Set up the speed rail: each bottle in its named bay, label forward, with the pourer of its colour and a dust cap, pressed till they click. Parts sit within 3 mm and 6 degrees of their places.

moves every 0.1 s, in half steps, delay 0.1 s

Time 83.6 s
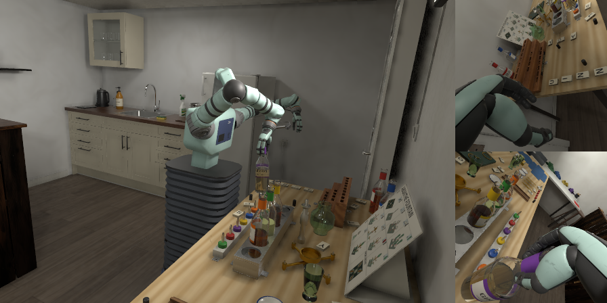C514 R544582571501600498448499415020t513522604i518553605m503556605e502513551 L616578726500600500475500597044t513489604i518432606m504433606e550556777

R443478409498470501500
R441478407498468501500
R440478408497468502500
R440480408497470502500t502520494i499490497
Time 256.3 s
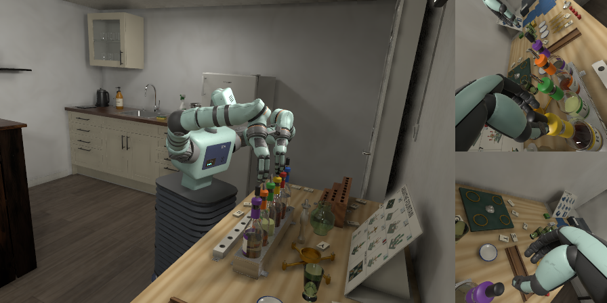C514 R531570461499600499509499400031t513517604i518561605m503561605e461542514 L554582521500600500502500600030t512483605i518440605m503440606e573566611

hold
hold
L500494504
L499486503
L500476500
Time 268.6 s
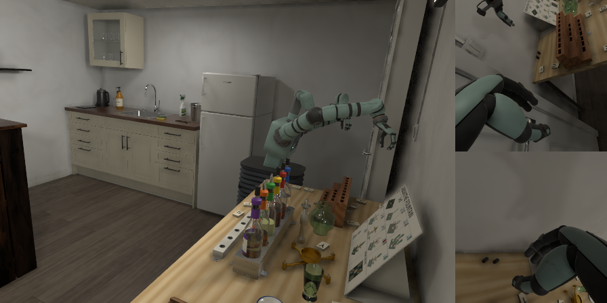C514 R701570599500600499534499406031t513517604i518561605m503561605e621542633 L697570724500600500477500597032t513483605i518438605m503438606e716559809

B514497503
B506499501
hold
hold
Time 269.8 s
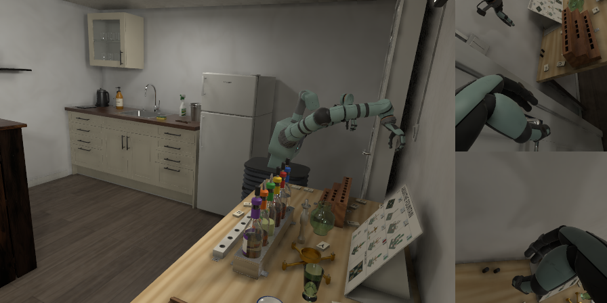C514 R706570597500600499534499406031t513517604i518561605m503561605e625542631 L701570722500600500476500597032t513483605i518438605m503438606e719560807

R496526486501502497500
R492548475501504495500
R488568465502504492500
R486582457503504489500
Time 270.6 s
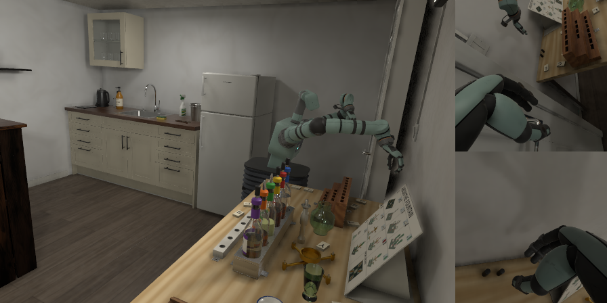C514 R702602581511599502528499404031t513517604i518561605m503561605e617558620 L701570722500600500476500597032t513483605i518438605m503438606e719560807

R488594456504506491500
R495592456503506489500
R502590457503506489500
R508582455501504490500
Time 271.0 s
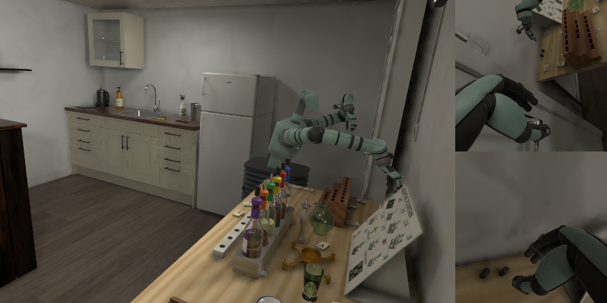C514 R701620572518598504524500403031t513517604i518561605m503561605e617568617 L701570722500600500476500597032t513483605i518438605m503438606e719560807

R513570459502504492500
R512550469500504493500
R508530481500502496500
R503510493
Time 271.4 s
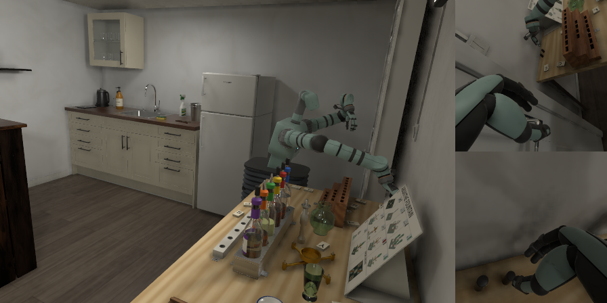C514 R704635564523597505521500402031t513517604i518561605m503561605e623577617 L701570722500600500476500597032t513483605i518438605m503438606e719560807

R500498500
hold
hold
hold
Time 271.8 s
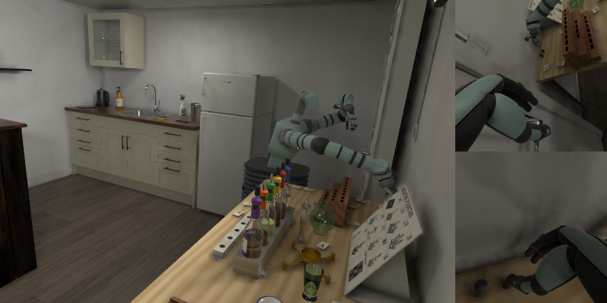C514 R705636563523597505521500402031t513517604i518561605m503561605e623578617 L701570722500600500476500597032t513483605i518438605m503438606e719560807

hold
R499494505
hold
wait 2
R500510504
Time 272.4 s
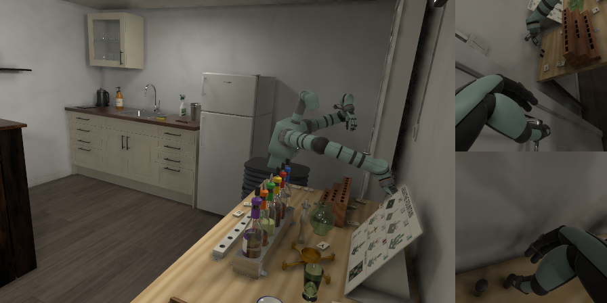C514 R705636563524597505521500402031t513517604i518561605m503561605e623577617 L701570722500600500476500597032t513483605i518438605m503438606e719560807

R500526504
R500540504
R500548504t500502500i500498500m500498500
R498542504t500505500i500496500m500495500
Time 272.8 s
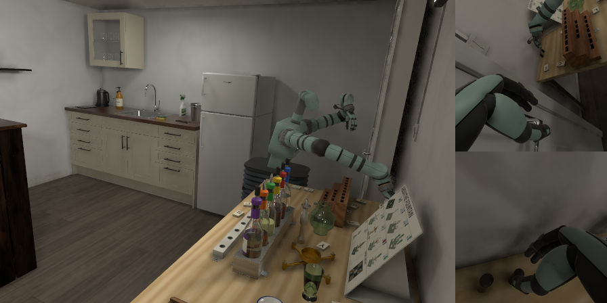C514 R705645564523597505521500402031t513517604i518561605m503561605e625582618 L701570722500600500476500597032t513483605i518438605m503438606e719560807

R497526502
R498510504t500504500i500496500m500495500
Rt500504500i500496500m500495500
Rt500504500i500496500m500495500
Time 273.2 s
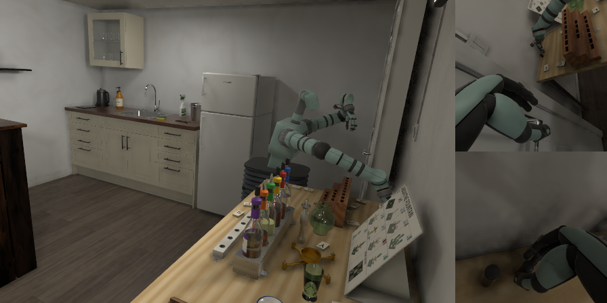C514 R705649564524597505521500402020t513523604i518556605m503555605e626584618 L701570722500600500476500597032t513483605i518438605m503438606e718560807

Rt500504500i500496500m500495500
Rt500504500i500496500m500495500
Rt500504500i500496500m500495500
Rt500499500i500496500m501500500
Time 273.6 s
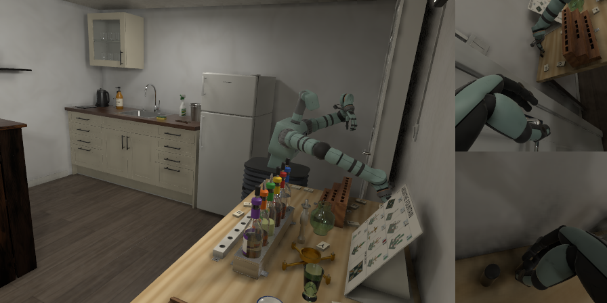C514 R705649564524597505521500402012t513526605i518551605m503550606e626584618 L701570722500600500476500597032t513483605i518438605m503438606e719560807

Rt500501500i499500500m501499500
R499494503t500506498i500499499m500498499
R498482504t501511497i500497499m500496499
R496464505t501511497i500495498m500496498
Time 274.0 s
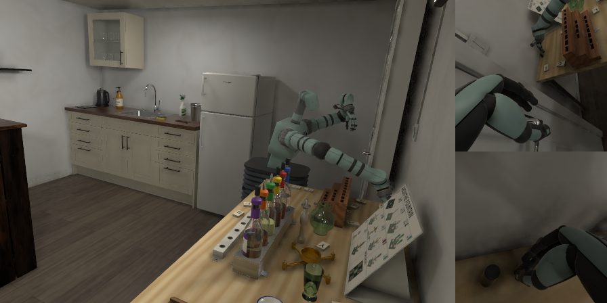C514 R705648564523597505521500402011t513527604i518551605m503550606e625583618 L701570722500600500476500597032t513483605i518438605m503438606e719560807

R488438512499500503500
R479416520499500505500t500507498
R476402526498500508500
R478394530499500510500t500509498
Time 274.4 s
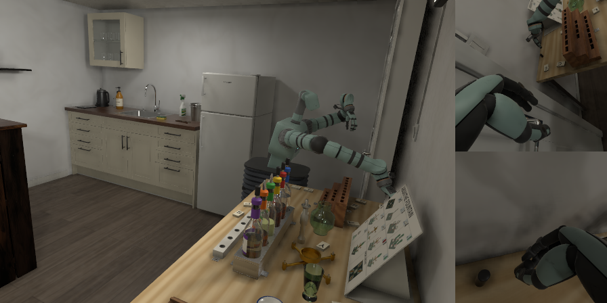C514 R701632567520598504521500402010t513527604i518551605m503550605e619573617 L701570722500600500476500597032t513483605i518438605m503438606e719559807

R485390530499500510500t500510497i500495498m500495498
R491390528498500508500i499494499
R496388528498500508500
R500388531499500510500t500510497
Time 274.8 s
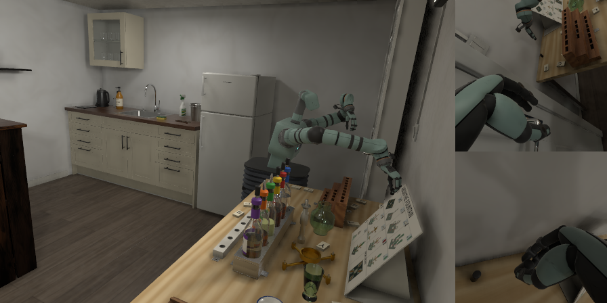C514 R699608573514599502521500402010t514528604i517551605m503549605e616562619 L701570722500600500476500597032t513483605i518438605m503438606e719560807

R504388530499500510500i500494498
R506388529499500510500
R506390529498500508500
R505392527496500509500t499508497i500495498m501496498
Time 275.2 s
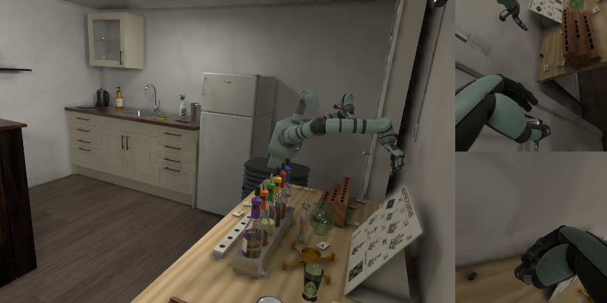C514 R700585578507600502521500402009t514528604i518550605m503549605e621552624 L701570722500600500476500597032t513483605i518438605m503438606e719560807

R504398526496500509500t499507498i500497499m501496499
R503408524498500508500
R500430519499500505500i499497499
R498454513
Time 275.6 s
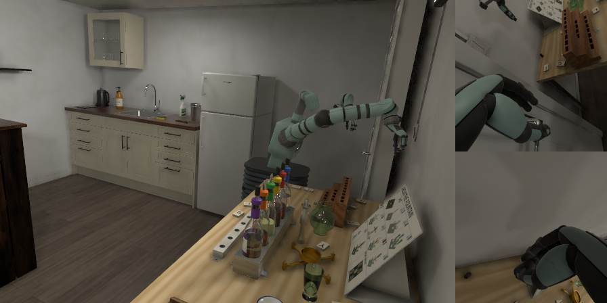C514 R701566583501600500521500402010t513527604i518550605m503550606e628543631 L701570722500600500476500597032t513483605i518438605m503438606e719560807

R497476507
hold
hold
hold
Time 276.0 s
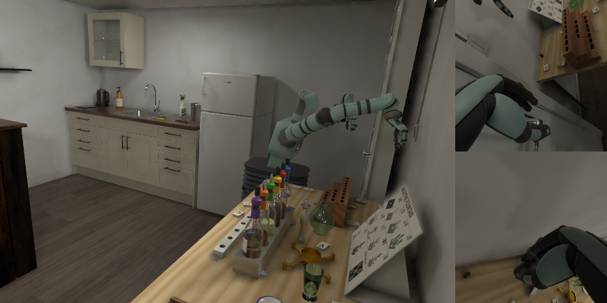C514 R701563583501600500521500402010t513527604i518550605m503549606e628542632 L701570722500600500476500597032t513483605i518438605m503438606e719560807

R497498502
hold
B497500500
B489501500
B478503500
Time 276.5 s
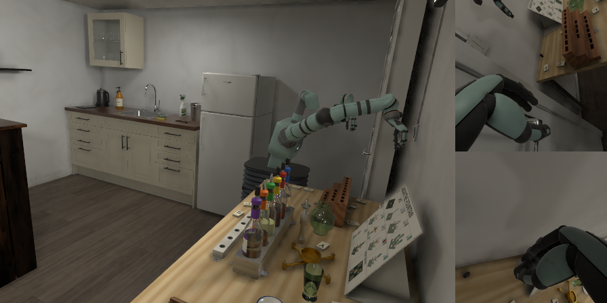C514 R700564584501600500521500402010t513527604i518550605m503549606e626542633 L700571722499600500476500597032t513483605i518438605m503438606e717559808

R488490507500500500500 B467504500
B457505500
B448506500
B442507499
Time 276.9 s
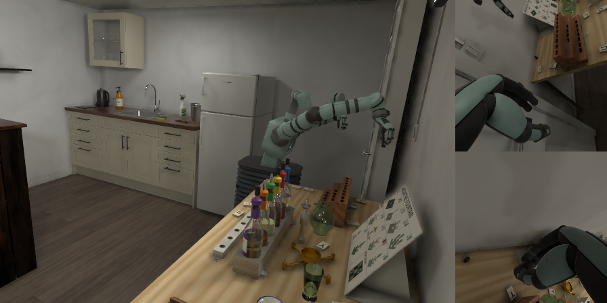C514 R681563595501600500521500402010t513527604i518550605m503549606e611542643 L681570735500600500476500597032t513483605i518438605m503438606e701559818

B438507499
B437507500
B436508500
R499498503 B439508500
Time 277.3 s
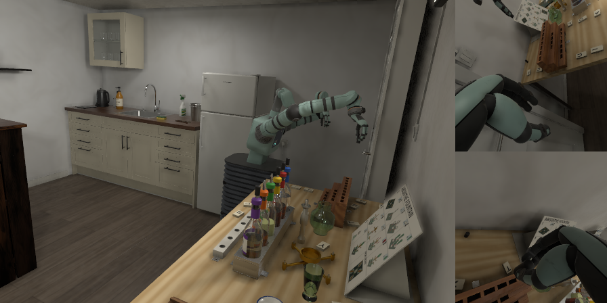C514 R660563608501600500521500402010t513527604i518550605m503549606e588542658 L660570747500600500477500597032t513483605i518438605m503438606e678559832

B444507500
B450505500
B459504500
B469504500
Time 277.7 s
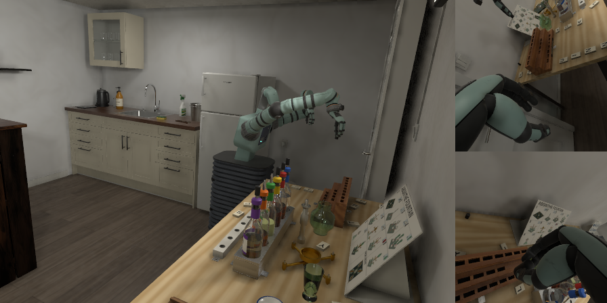C514 R638563622501600500521500402010t513527604i518550605m503549606e569543670 L639570760500600499477501597032t513483605i518438605m503438606e659560844

B480503500
B491501500
B499496498
B503488495
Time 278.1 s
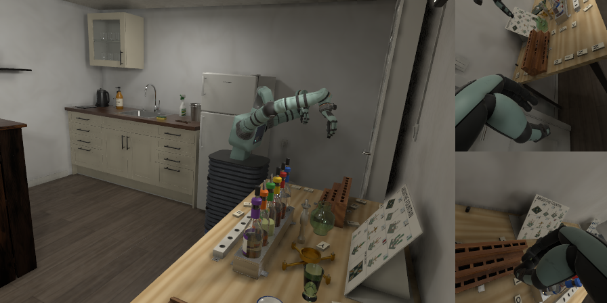C514 R636563623500600500521500402010t513527604i518550605m503549606e565543672 L637570762500600499477501597032t513483605i518438605m503438606e654560846

B504478493
B505470490
B506462487
B507454484
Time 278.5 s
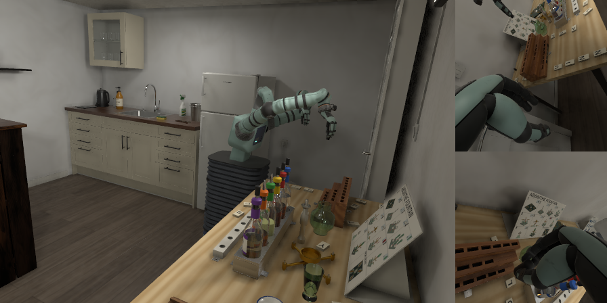C514 R627563608500600500518500402010t513527604i518550605m503549606e556542659 L632570746500600499480501598032t513483605i518438605m503438606e652559830

B508447482
B509442480
B510438478
B510435477
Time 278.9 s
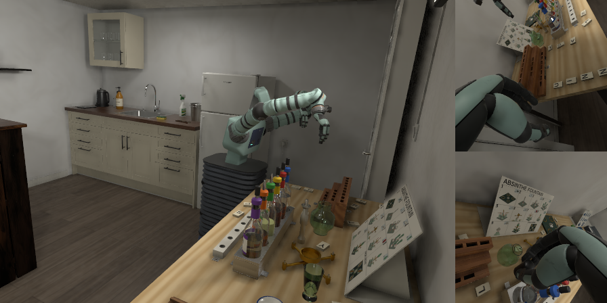C514 R609563578500600500512500401010t513527604i518550605m503549606e541542634 L622570716500600500486500599032t513483605i518438605m503438606e647560799

B510433476
B510432476
B510433476
B510435477
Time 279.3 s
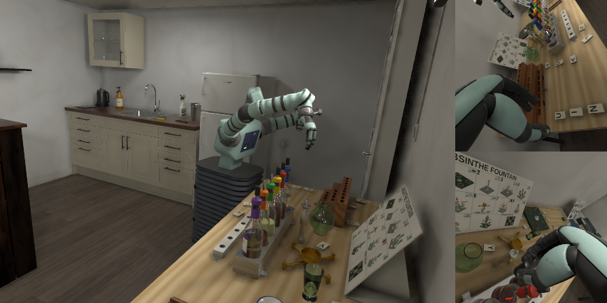C514 R583563544501600500504500400010t513527604i518550605m503549606e520542605 L607570681500600500493500600032t513483605i518438605m503438606e638559762

B509438479
B509443480
Rt500506498m500495497 B508449482
B507455484
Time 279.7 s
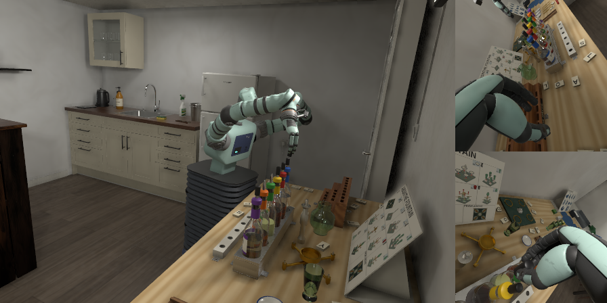C514 R560564517501600501498501400010t513527604i518550605m503549606e501542582 L592570652500600500499500600032t513483605i518438605m503438606e629560732

B506462487
B504471490
B503480493
R502494511498500501500 B502489496
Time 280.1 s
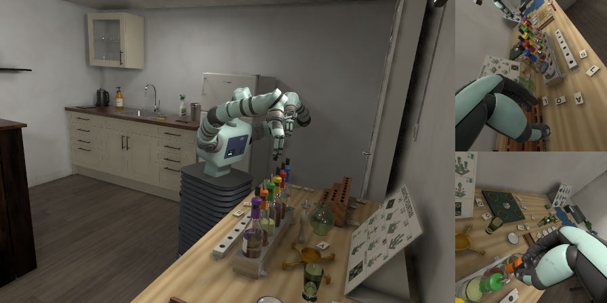C514 R547563503501600500495500400010t514527604i518550605m503548605e491542570 L583570637500600500503500600032t513483605i518438605m503438606e623560716

Rt499508498i500496499m501497499
hold
hold
Rm500496498
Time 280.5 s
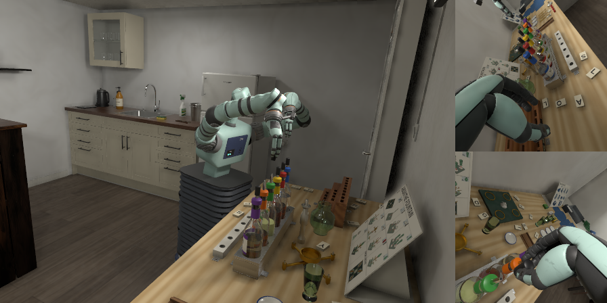C514 R547563504500600500495500400010t513527604i518550605m504549605e490542570 L584570638500600500503500600032t513483605i518438605m503438606e622560715

hold
Rt499508498i500495498m500495498
hold
Rt499509498
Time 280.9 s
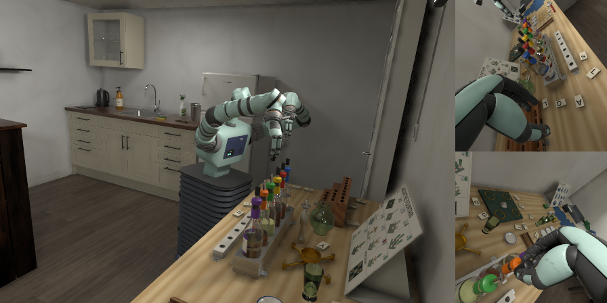C514 R547563503500600500495500400009t513527604i518550605m503549605e490542569 L583570637500600500503500600032t513483605i518438605m503438606e622560714

Rt500509497
Rt500510497i499496499
R498500504499500498500
R497506502500500496500
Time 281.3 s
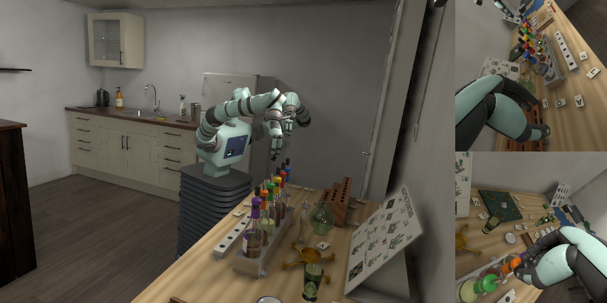C514 R547564503501600500495500400009t513528604i518550605m503549605e489542569 L583570637500600500503500600032t513483605i518438605m503438606e622560714

R497512502500500488500
R496520505499500482500
R494528506499500479500
R496528505500500477500
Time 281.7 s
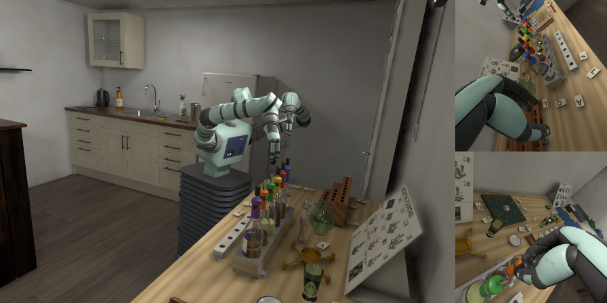C514 R547568504512599499495500400009t513528604i518550605m503549605e481545566 L583570637500600500503500600032t513483605i518438605m503438606e622560714

R496524505499500479500
R498518504500500484500
R499508503
R499500503501500497500
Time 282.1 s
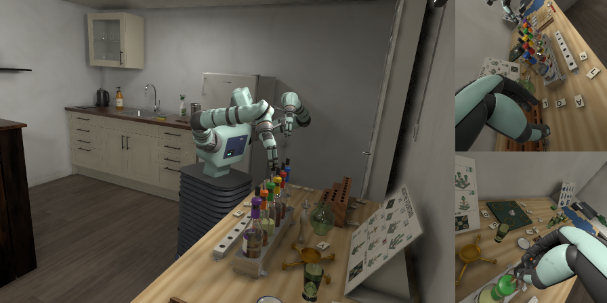C514 R547573504524597499495500400009t513528604i518550605m503549605e474549564 L583570637500600500503500600032t513483605i518438605m503438606e622560714

hold
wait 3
R498498504
hold
hold
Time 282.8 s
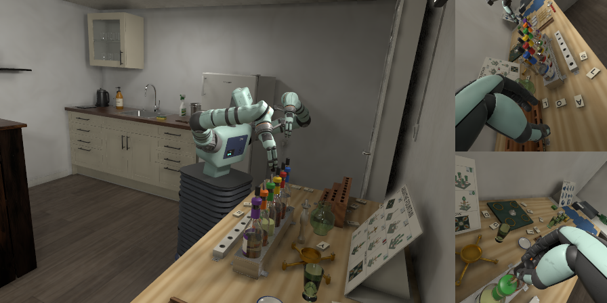C514 R547573504524597499495500400009t513528604i518550605m503549605e474549564 L583570637500600500503500600032t513483605i518438605m503438606e622560714

hold
R499498503502500503500
R499500503504500507500
R499504503505498509500
R499508503508498509500
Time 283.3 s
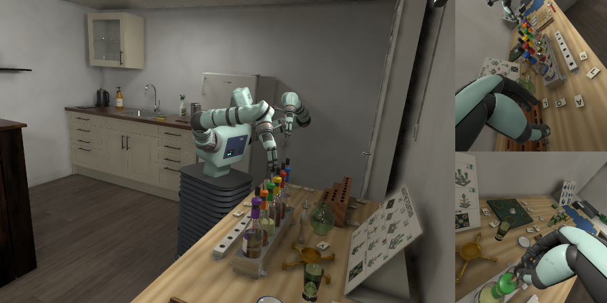C514 R547574504521598501495502400009t513528604i518550605m503549605e476549564 L583570637500600500503500600032t513483605i518438605m503438606e622560714

R499512503
R498514504
R498518504
R497522502
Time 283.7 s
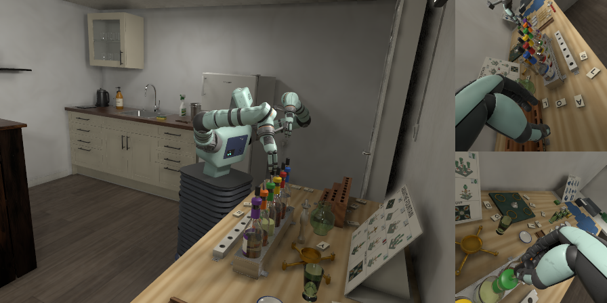C514 R547578504517598504495505400009t513528604i518550605m503549605e477550564 L583570637500600500503500600032t513483605i518438605m503438606e622560714

R498522501
R499516503t500507498m500496498
Rt500502499i500499499m500499499
Rt500499500i500501500m500501500
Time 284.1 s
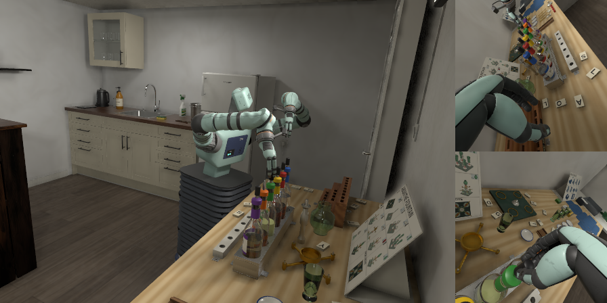C514 R547582504517598504495505400009t513527604i518550605m503548605e476551563 L583570637500600500503500600032t513483605i518438605m503438606e622560714

Rt500499500i500502500m500502500
Rt500499500i500502500m500503500
Rt500498500i500503500m500503500
Rt500495500i500506500m500507500
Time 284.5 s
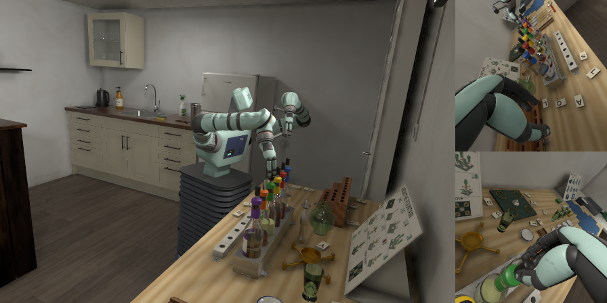C514 R547582504517598504495505400014t513525605i518552605m503551605e476551563 L583570637500600500503500600032t513483605i518438605m503438606e622560714

Rt499491500i500509501m500510501
Rt499493500m501509500
Ri500504500
hold
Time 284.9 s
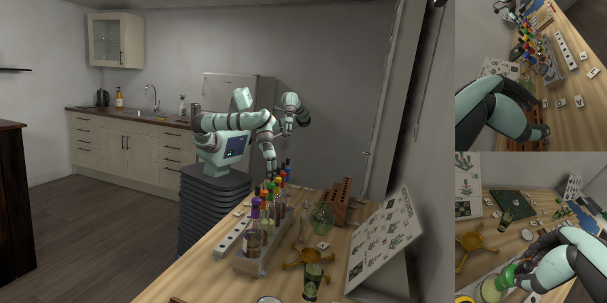C514 R546582504517598504495505400030t513518605i518561606m503561605e475551563 L583570637500600500503500600032t513483605i518438605m503438606e622560714

hold
hold
R498484501499500503500
R499472498499500505500
R501468490496500512500
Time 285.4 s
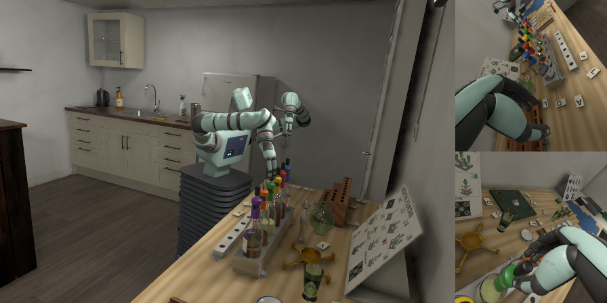C514 R546581503516599504495505400032t512517605i518561605m504562605e477550564 L583570637500600500503500600032t513483605i518438605m503438606e622560714

R501470483494500518500
R503482482495500519500
R502494485496500516500
R499504491496500509500
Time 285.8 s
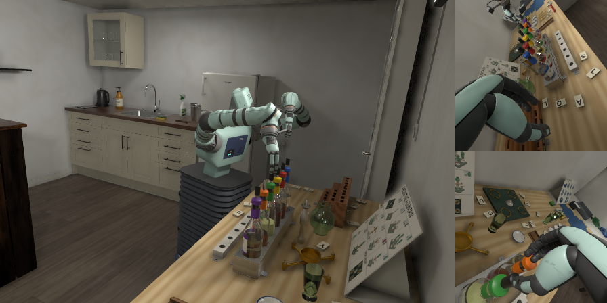C514 R547576499504600501495501400032t512517605i518561605m504562605e487548566 L583570637500600500503500600032t513483605i518438605m503438606e622560714

R498510497498500504500
R496512498
R498518497498500501500
R500526493
